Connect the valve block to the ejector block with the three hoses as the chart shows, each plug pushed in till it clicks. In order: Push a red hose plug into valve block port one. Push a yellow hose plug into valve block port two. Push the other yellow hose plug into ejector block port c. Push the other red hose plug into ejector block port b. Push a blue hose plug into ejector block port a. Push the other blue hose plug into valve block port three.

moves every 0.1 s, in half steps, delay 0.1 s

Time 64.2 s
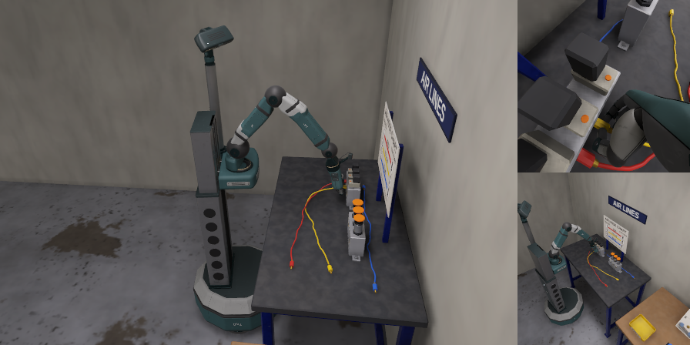C532 R593785665539576551485560422002t517535605i518558608m507544563e512666678

R499500499t501511494i502488493
R500500500t500501500i500499500
Rt500498500i500502500
Rt501496500i500503499
Rt500490500i499510499m500499503
Rt500489501i499511499m500500506
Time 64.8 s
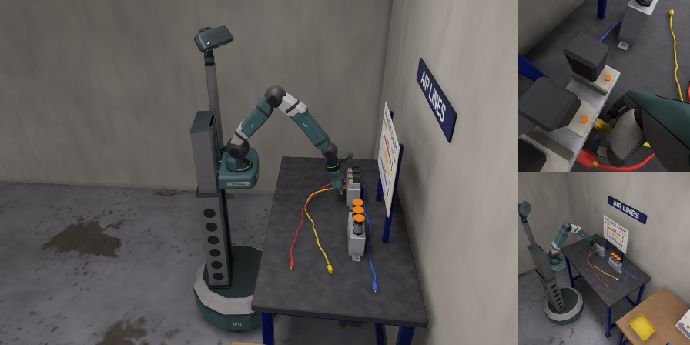C532 R592785665539576551485560422006t517532606i518561608m507544563e512666678

Rt500493501i499508499m500500506
Rt500498500i500502499m500500506
Rt500501500i500499500m499500505
R497496497m499500504
R491490494
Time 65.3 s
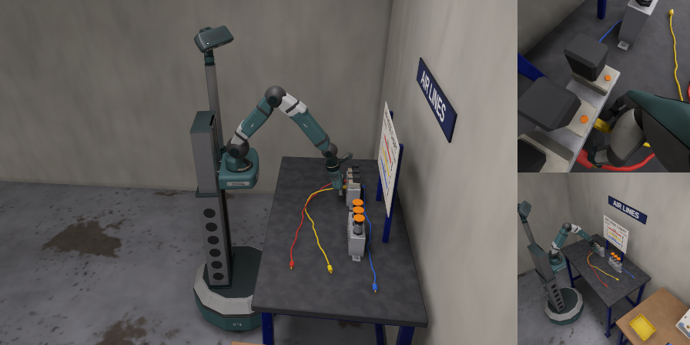C532 R592785665539576551485560422018t517524606i517570607m506544572e512666678

R479478493500502500500
R467466493m500500501
R456460502499494499500
R453462513494484497500
R456470527490470496500
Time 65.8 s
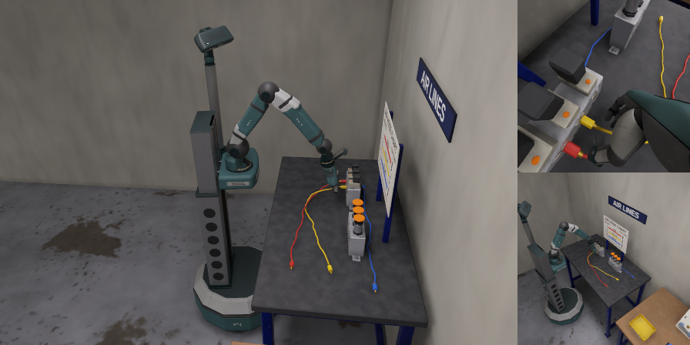C532 R585778664539577551487559421018t517524606i517570608m506544574e504661679

R464478540487456493500
R474486550484446493500
R479494552482440493500
R485498550483444494500
R486498543486454494500
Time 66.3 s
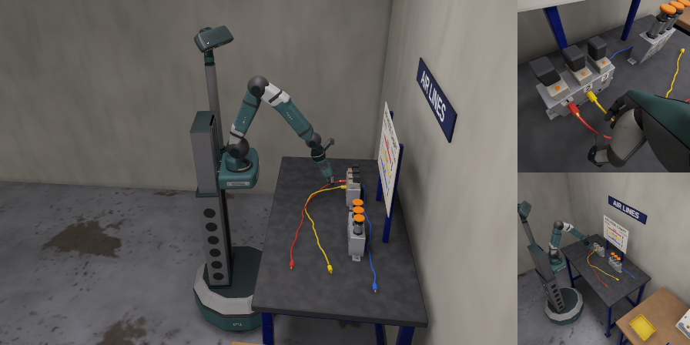C532 R576774675521582553527548416018t517524606i517570608m506544574e493656684

R490498533490468496500
R496498521493480496500
R500498511496490499500
hold
R500500503
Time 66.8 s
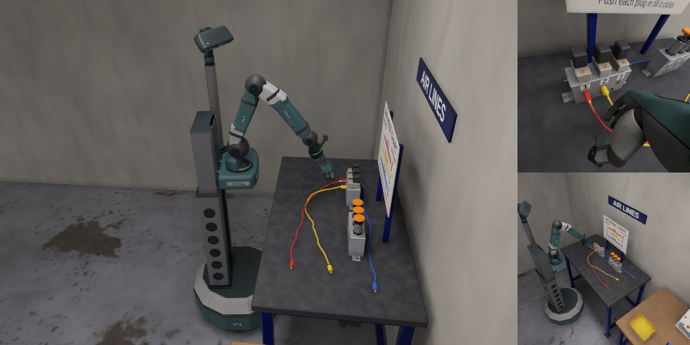C532 R574773680512585551546540421018t517524606i517570608m506544574e490655686

R499500501500500500500
hold
R500500500 B499500496
B498500490
B496500481
B495500473
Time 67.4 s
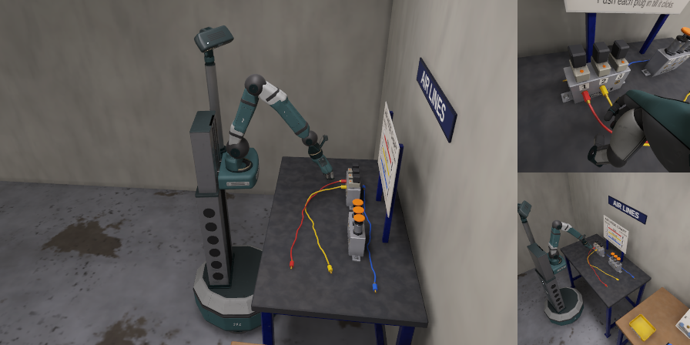C532 R573773679512585551546541421018t517524606i517570608m506544574e490655686

R499500499 B493500466
B492500459
B490500452
B489501445
B487501439
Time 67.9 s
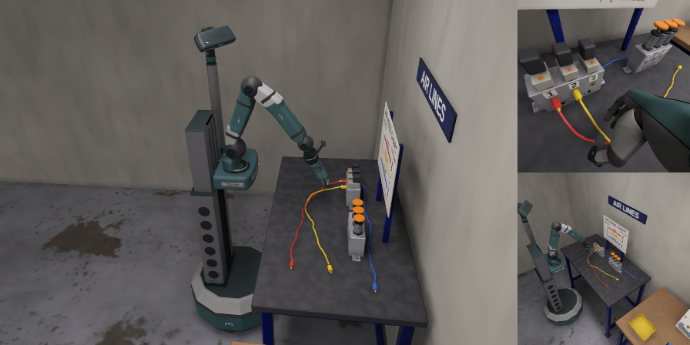C532 R567773664519585549535541416018t517524606i517570608m506544574e485655681

R500500497 B486501434
B485501430
B485501425
B484501421
B483501418
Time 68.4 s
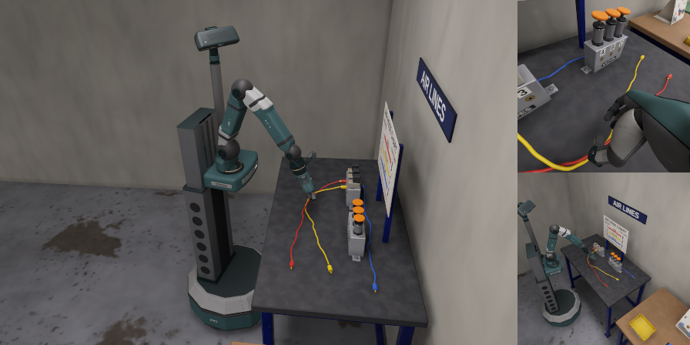C532 R549773637530585543513540410018t517524606i517570608m506544574e474655674

B482501416
R499500501500502500500 B482502414
R500500500 B482502412
B482502413
B483502415
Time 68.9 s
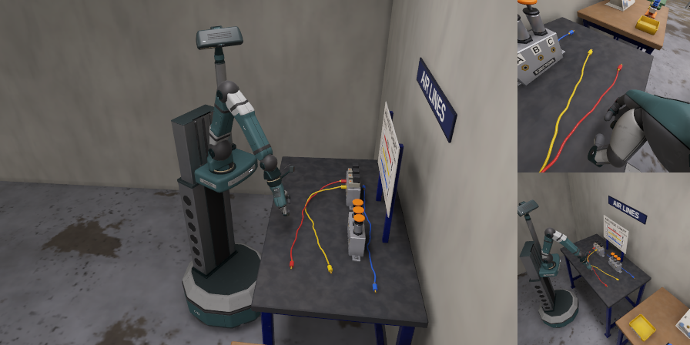C532 R519773610542585531485541410018t517524606i517570608m506544574e459655668

B483502415
B483502417
B483502419
B484501424
B485501427
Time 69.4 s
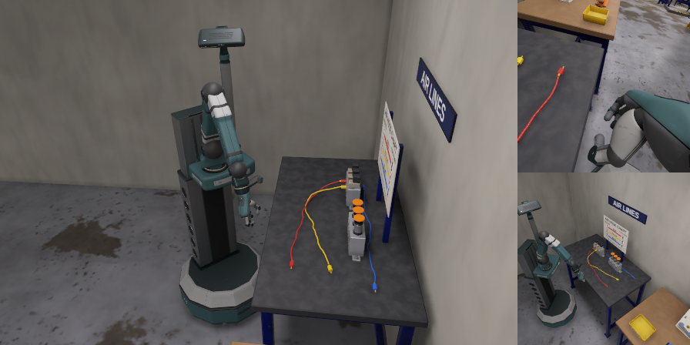C532 R482773595549585517458541419018t517524606i517570608m506544574e442655668

B486501431
B487501435
B488501442
B489501447
B491501454
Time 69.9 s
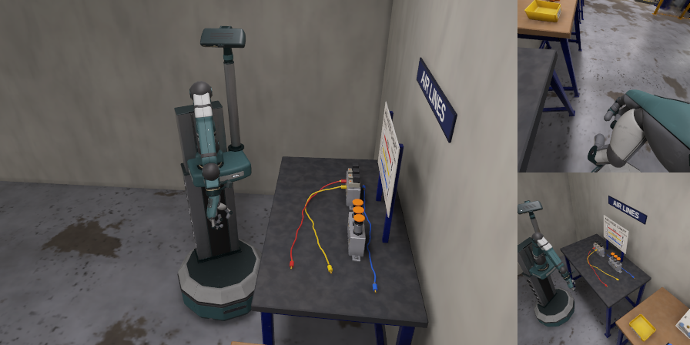C532 R453773591552585506441541430018t517524606i517570608m506544574e430655672

R500500500 B492501461
B493501469
R501500501 B495501476
R501500501500498500500 B497501484
R501500499 B499501491
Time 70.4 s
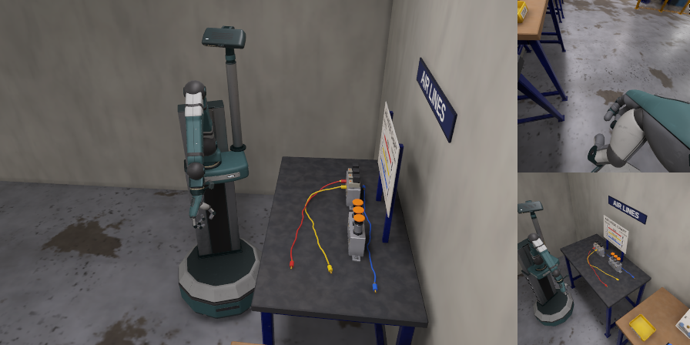C532 R434773592552585498431541440018t517524606i517570608m506544574e423655675

B503501497
B512501500
B525501499
B538500496
B548500494
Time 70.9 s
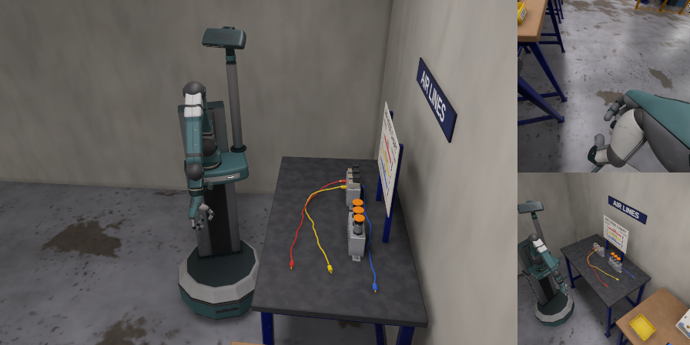C532 R433773590552585498431540440018t517524606i517570608m506544574e424655671

B556500496
B562500497
B567500497
B568499497
B565499497
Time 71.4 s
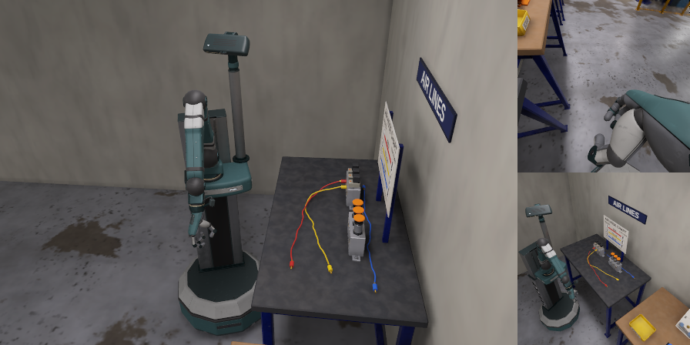C532 R438773559552585498431541440018t517524606i517570608m506544574e428655641

B560499498
B553499500
B544499500
B533499501
B521499501
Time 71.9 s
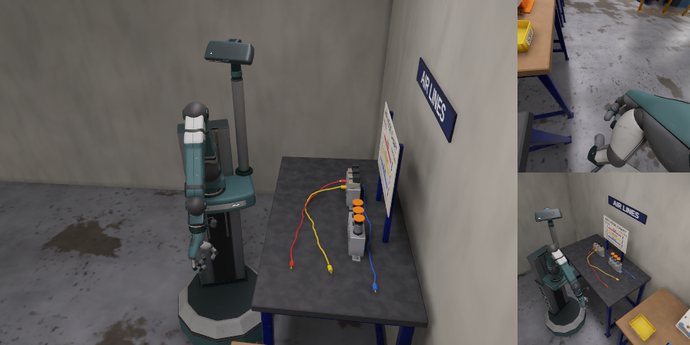C532 R441774529552585498431541441018t517524606i517570608m506544574e433655612

B509499503
B501499511
B499499524
R501500501 B500499539
B500499552
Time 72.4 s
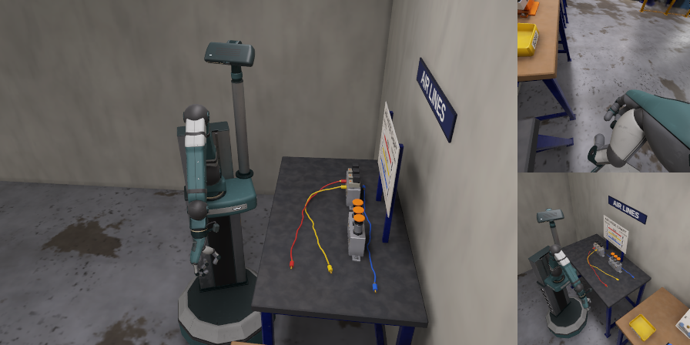C532 R446773524552585499432541439018t517524606i517570608m506544574e434655607

R503500500 B500499562
B500499570
B500499574
B500499576
B500499574
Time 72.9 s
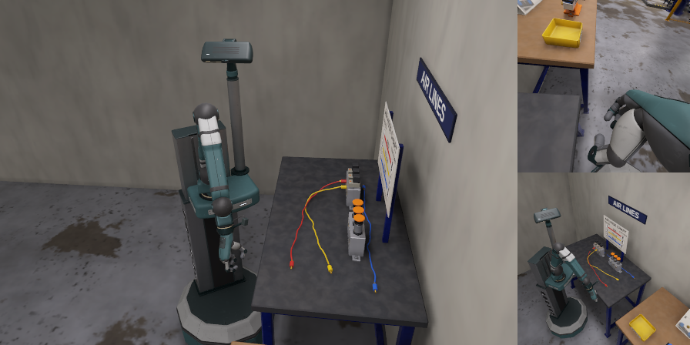C532 R474773531551585511448541425018t517524606i517570608m506544574e444655609

B500499570
B500499562
B500499551
B500499537
B500499522
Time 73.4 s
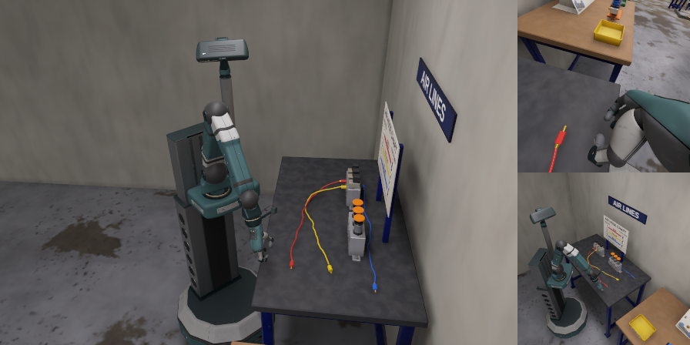C532 R500773544547585523467541415018t517524606i517570608m506544574e453655613

R499500499
hold
R499500499
hold
hold
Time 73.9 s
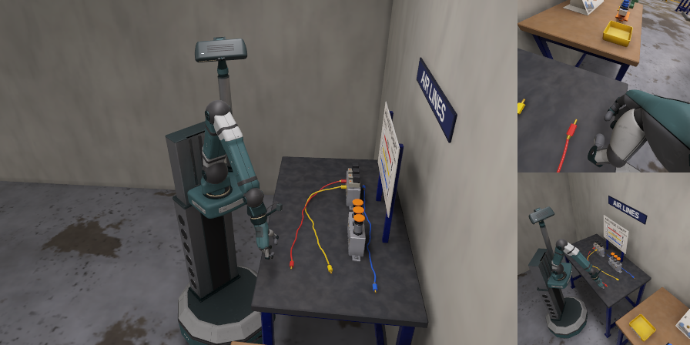C532 R504773547546585524470541414018t517524606i517570608m506544574e454655614

R506498500496494499500 B500500500
R513496498492486500500
R524492498483474500500
R534490497472464500500
R544486498463456500500
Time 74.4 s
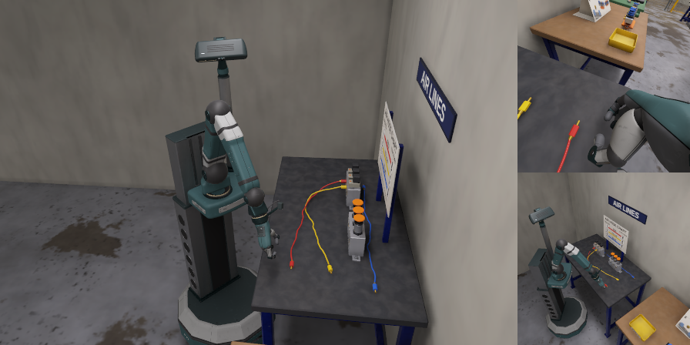C532 R505773546544586524476537410018t517524606i517570608m506544574e454655614

R551484500459450502500
R554486500458448506500
R557488500458448509500
R561494498458448512500
R562498499459446516500
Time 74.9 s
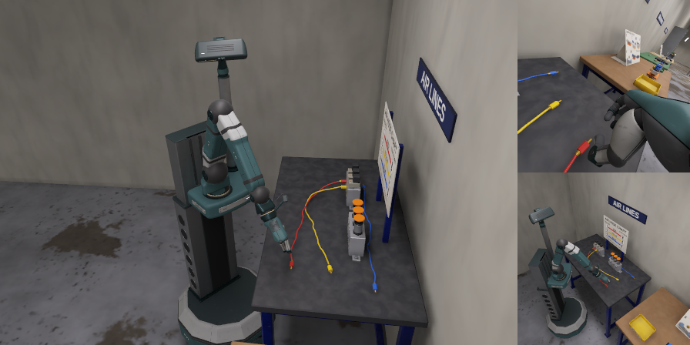C532 R518769545532594508522500402018t517524606i517570608m506544574e457655615

R565504499462446522500
R566508501463446526500
R566510501463448526500
R566512501462448524500
R566518501462448527500
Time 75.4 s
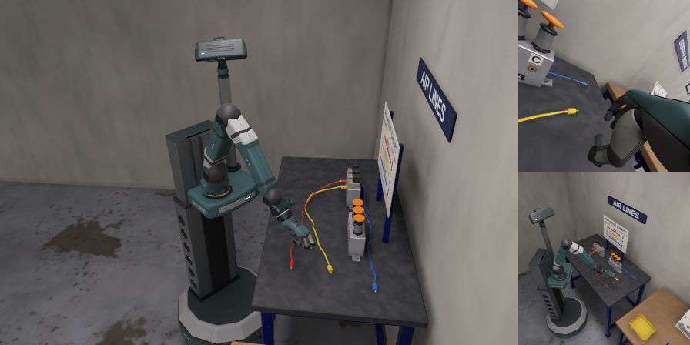C532 R534771543514598485567479429018t517524606i517570608m506544574e465658611

R566526501465450530500
R566536501468450533500
R565542502469450534500
R559540502472454531500
R550536501478462526500
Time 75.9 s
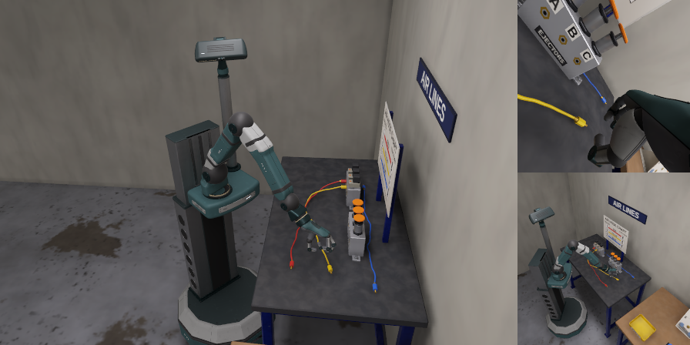C532 R550778542501591458595487473018t517524606i517570608m506544574e477665605

R535526501485472519500
R524516501489482511500
R511508503
R504502501499498501500
hold
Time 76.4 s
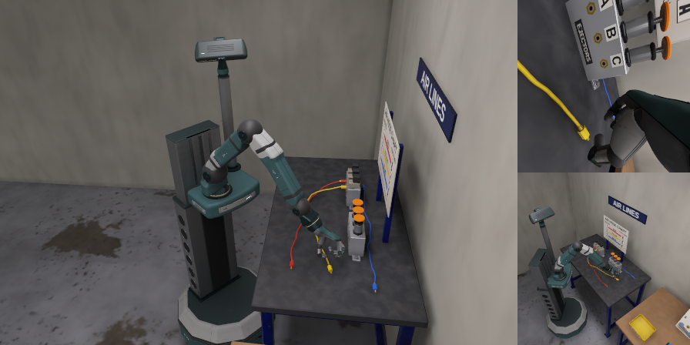C532 R558784542498584446600500496018t517524606i517570608m506544574e485671603

hold
hold
R497508497
R496518493
R496532487499502499500
R494542486
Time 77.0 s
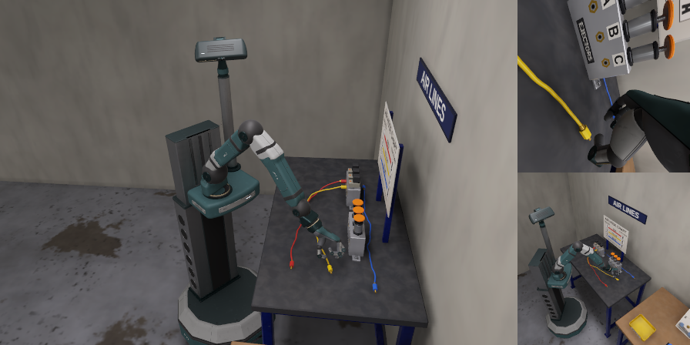C532 R558785541498584446600500496018t517524606i517570608m506544574e485672602

R496544490
R497538494
R500528497500500500500
R500516497
R500508500
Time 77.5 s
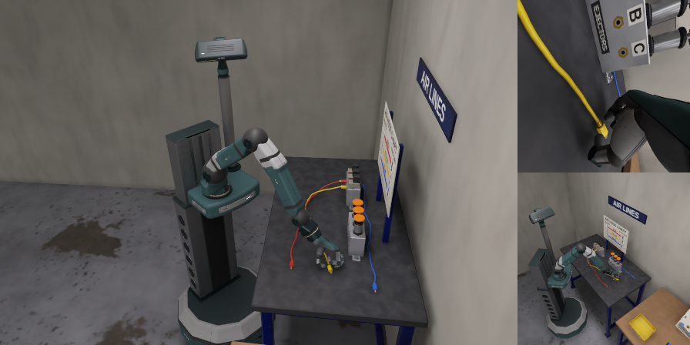C532 R557795539497584445600500495018t517524606i517570608m506544574e489678598

hold
hold
hold
Rt501505500i501495500
hold
Ri500495500
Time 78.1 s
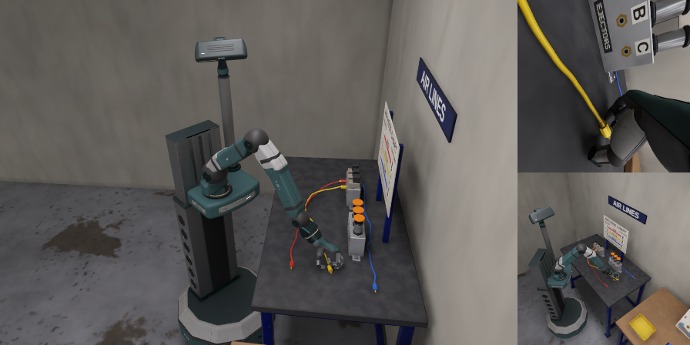C532 R557796539497584445600500495017t517525606i517569608m506544574e490678597

Ri500495500
Rt500501500i500495500
Rt500501500i501495500
Rt500503500i501495500
Rt500504500i501495500
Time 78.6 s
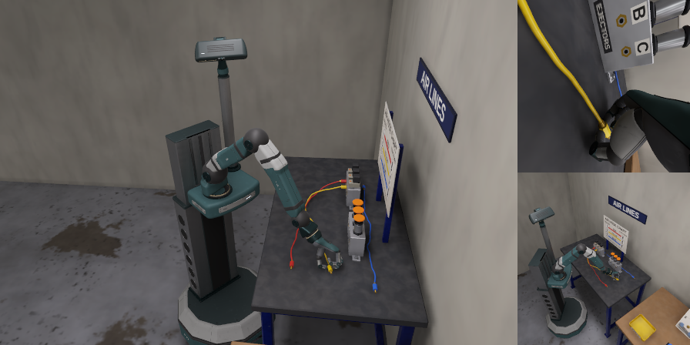C532 R557796539497584445600500495009t518529606i518562608m506544574e490678597

Rt500504500i500495500
Rt500503498i500496498
Rt501512493i502488492m500500497
R499502499t503521487i505481485
Rt502517490i504483488m500500497
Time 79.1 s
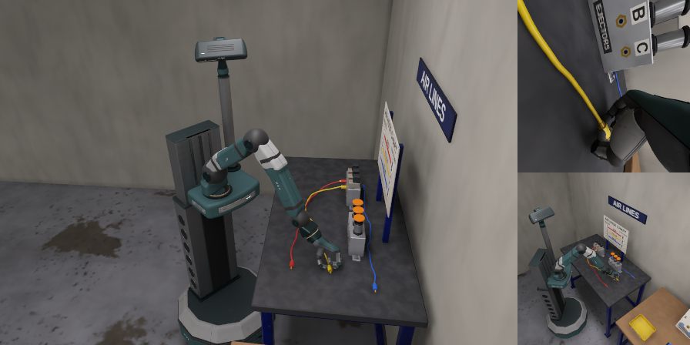C532 R557796539498584445600500495004t518532606i518559608m506544574e490678597

Rt501513493i503486491m500500497
Rt500509496i502490494m500500497
Rt500511494i502488492m500500497
Rt501513492i503485490m500500497
Rt500513493i503486491m500500497
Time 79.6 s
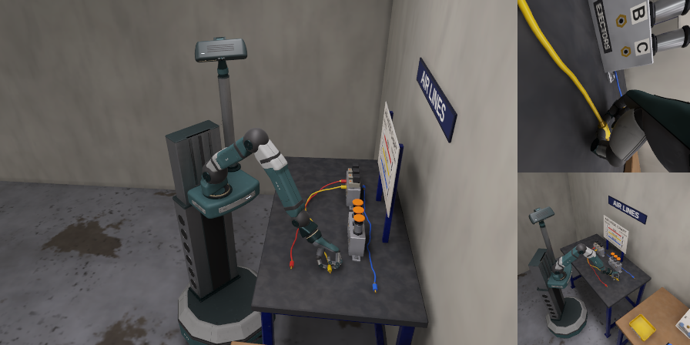C532 R557796539497584445600500495004t518533606i518559608m506544568e490678597

R500500500t500511494i503487492m500500497
R500494500t500512493i503486491m500500497
R500488500t501514492i502484489
R499470501499498501500m500501498
R497454506494494503500t500509495i501488492m500501498
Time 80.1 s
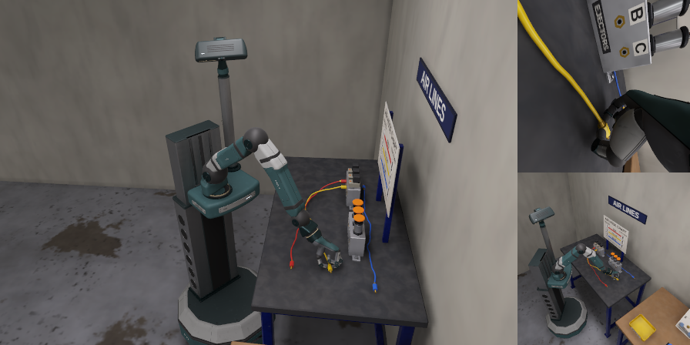C532 R557795539497584445600500495004t518533606i519559608m506544564e489677598

R494436514490488507500t500508496i501489493
R495430523486480511500i502489493
R496434530480472514500t500509495i502488493
R496448535476466519500
R499468535476466519500t500508495i502489493
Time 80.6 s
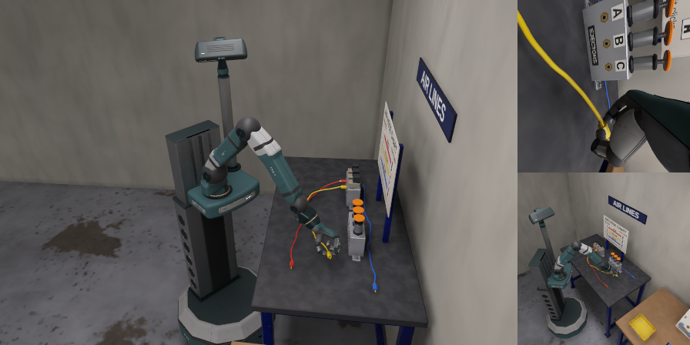C532 R556780543500577437599507509004t518533606i518559608m506545562e482668606

R502486533478468517500
R500498523485476513500
R502500516490486507500t500508496
R501500507496494504500
R501500501499498501500
